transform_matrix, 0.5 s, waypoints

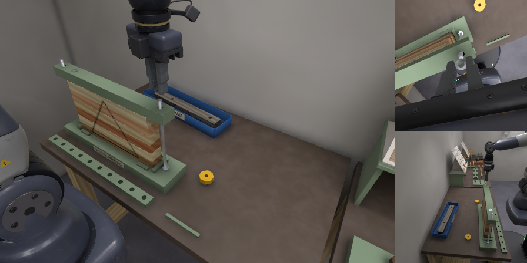R 372 -15 1101, 1 0 -100, -11 -99 0, 18. Base. Camera 26 -363 1363, 64 45 -62, 58 -81 2
matrix: 0.993 -0.114 0.006 0.372 -0.114 -0.993 -0.005 -0.015 0.007 0.004 -1.000 1.101; gripper: 0.018
base: 0.000 0.000 0.000

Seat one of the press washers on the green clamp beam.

matrix: 0.994 -0.114 0.003 0.373 -0.114 -0.994 -0.006 -0.014 0.004 0.005 -1.000 1.090; gripper: 0.016
